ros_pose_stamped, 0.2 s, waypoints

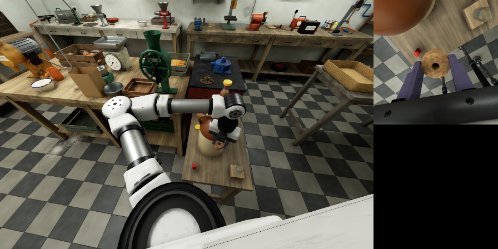R 511 -225 260, 0 0 -100, -64 -77 0, 40. Base. Camera 246 -16 748, 64 -13 -76, -21 -98 0
pose: {position: {x: 0.5108, y: -0.2254, z: 0.2597}, orientation: {x: 0.940, y: -0.340, z: 0.002, w: 0.001}}
gripper: {position: 0.0399}
base: {forward: 0.0000, left: 0.0000, turn_left: 0.000}

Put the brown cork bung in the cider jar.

pose: {position: {x: 0.5315, y: -0.2309, z: 0.3092}, orientation: {x: 0.941, y: -0.340, z: 0.001, w: 0.001}}
gripper: {position: 0.0360}
base: {forward: 0.0000, left: 0.0001, turn_left: 0.000}
